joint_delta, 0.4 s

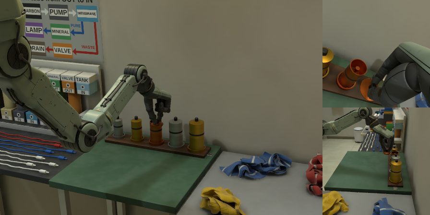R joints -7 32 84 -4 -77 6, 776 91 150, 3 0 -100, 100 1 3, 0, tips 19 44 148, 21 72 150, 8 53 77, -13 50 69. Torso joints 672. Base. Camera -595 -1107 895, 71 61 -36, 64 -77 -4

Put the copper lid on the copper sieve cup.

R466570387478544536500t502511496i502489497m500500499r500502499 B500500500
